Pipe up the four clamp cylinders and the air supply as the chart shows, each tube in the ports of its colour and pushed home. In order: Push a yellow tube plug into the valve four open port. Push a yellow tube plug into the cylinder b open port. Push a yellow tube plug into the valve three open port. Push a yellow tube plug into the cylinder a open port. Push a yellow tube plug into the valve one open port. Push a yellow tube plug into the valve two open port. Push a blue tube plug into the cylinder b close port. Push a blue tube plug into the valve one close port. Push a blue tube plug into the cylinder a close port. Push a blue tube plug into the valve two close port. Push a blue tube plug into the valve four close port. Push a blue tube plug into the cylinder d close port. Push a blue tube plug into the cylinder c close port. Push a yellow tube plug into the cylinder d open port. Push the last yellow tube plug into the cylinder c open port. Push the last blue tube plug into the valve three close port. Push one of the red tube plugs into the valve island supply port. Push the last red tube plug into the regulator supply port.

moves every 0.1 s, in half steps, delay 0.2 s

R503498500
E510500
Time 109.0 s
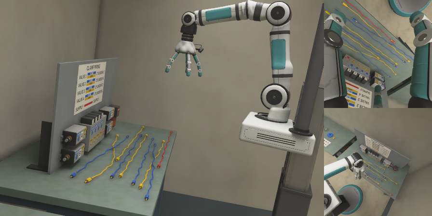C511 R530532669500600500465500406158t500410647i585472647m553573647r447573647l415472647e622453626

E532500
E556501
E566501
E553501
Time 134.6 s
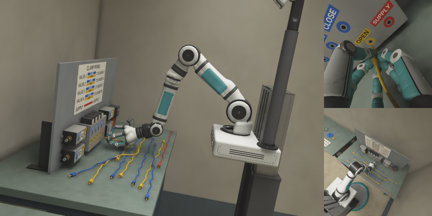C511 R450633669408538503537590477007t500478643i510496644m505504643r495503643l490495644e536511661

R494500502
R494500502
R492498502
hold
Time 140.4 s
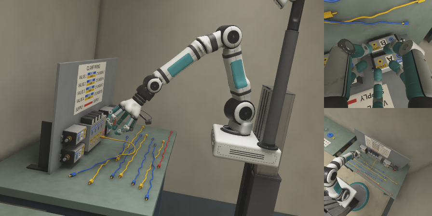C511 R462599601451586487414450491045t500470647i529490647m518525647r482524647l471491646e571485634

R492508440468574467500
R489510437470578467500
R486514435475578468500
R486518435479580468500
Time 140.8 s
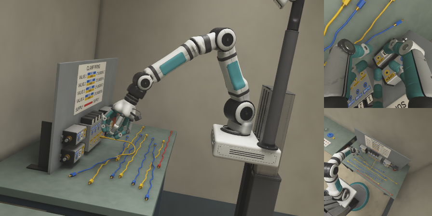C511 R460602587466594489416476549045t500470647i529490647m518525647r482524647l471491646e562490627

R486524435483582469500
R484528434486582471500
R483534436490578472500
R482540441493574475500
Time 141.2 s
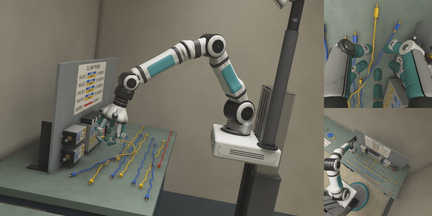C511 R456607573483598492457500590045t500470647i529490647m518525647r482524647l471491646e550501618

R480550449496568478500
R480556458499562482500
R480558472501540487500
R484554486
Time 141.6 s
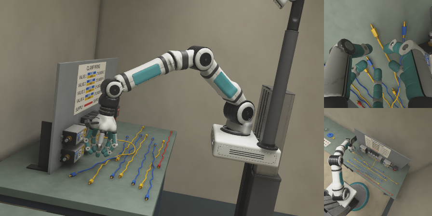C511 R452618561498600495509506599045t500470647i529490647m518525647r482524647l471491646e538518610

R493534496
R501510502500500500500
hold
hold
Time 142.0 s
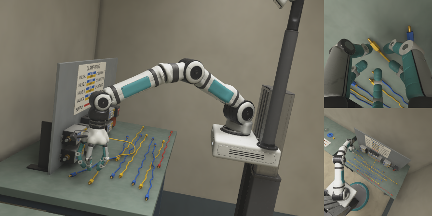C511 R450626559500600495515505599045t500470647i529490647m518525647r482524647l471491646e534526607

R501498502
hold
Rt500496500i495502500m497495500r504496500l505502500
hold
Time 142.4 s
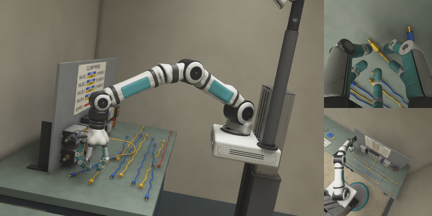C511 R450626559500600495515505599045t500470647i529490647m518525647r482524647l472491646e534526607

hold
hold
Rt500499500m499499500
hold
hold
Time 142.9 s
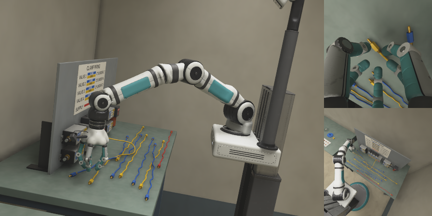C511 R450626559500600495515505599040t500465647i524492647m514520647r486520647l476493646e534526607

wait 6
R505496503
hold
R502496501
hold
R502500501
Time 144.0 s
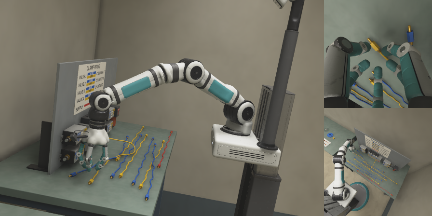C511 R450626559500600495515505599040t500465647i524492647m514520647r486520647l476493646e534526607

R505518503498496501500
R510540506499492502500
R510546506501492502500
R507538502
R504528501498498501500
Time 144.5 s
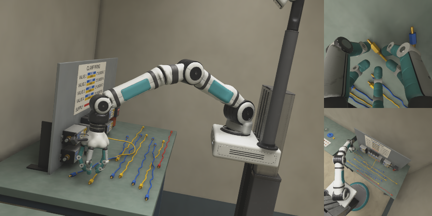C511 R451633560500600495511505599040t500465647i524492647m514520647r486520647l476493646e533528607

R502520501
R503512503
R502508501
R502504501t500501500
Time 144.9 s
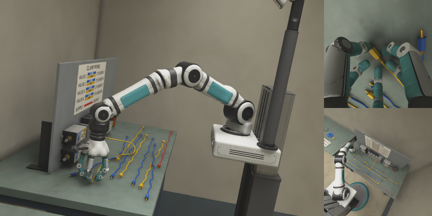C511 R451638560500600494510506599040t500465647i524492647m514520647r486520647l476493646e532530606

hold
Rt500502500
hold
Ri496501500m498497500r502496500l504501500
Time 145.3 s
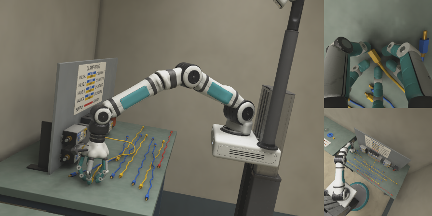C511 R451639559499600494510506599040t500465647i524492647m514520647r486520647l476493646e532530606

hold
Rt500500499i496501500m498497500l504501500
Ri496501500m498497500r502497500l504501500
Rt500499499m498497500r503497500
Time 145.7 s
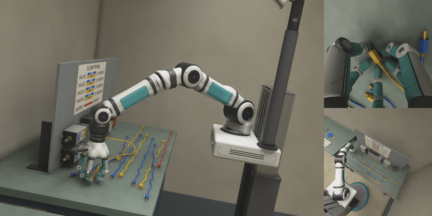C511 R451639560499600494510506599035t500466647i520493647m513518647r488517647l480494646e532530606

Rm498497500r503497500
Rm498497500r503496500
Rt500500501m497496500
Rt500501501
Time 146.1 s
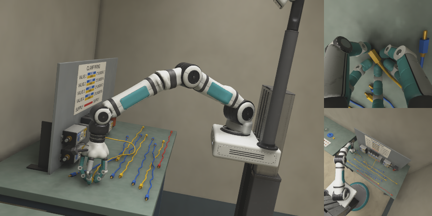C511 R451640560499600494510506599031t500465646i518494647m511515647r490514647l482494646e532530606

Rt500502502
Rt500503501
Rm499498498r501499499
hold
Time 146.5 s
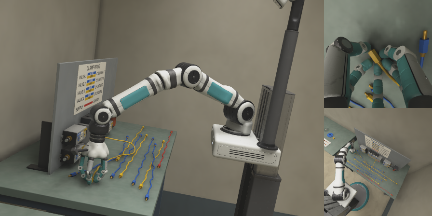C511 R451639560499600494510506599027t500466647i518494647m509512648r491512647l482494646e532530606

R503500503498500501500t500503499i498501500m499499499r502498499l501500500
R504498505480500501500i495502500r501499500l504501500
R505496509459498503500i495502500
R504492514448500506500i494502500l505502500
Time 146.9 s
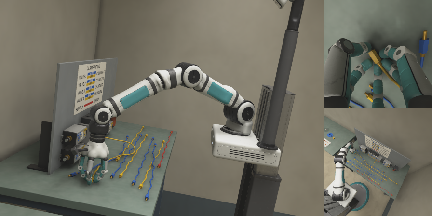C511 R451639559499600491510509599025t500467647i517494647m509512647r492512647l483494646e532528608

R502492514446500507500i498501499l505502500
R501490512448500506500t500504499i494502497m498497498r503496498l504501498
R501488512448500506500t500508497i488504492m493491494r507490493l511503493
R500488508460500505500t500513495i482506488m490486490r511485489l516505488
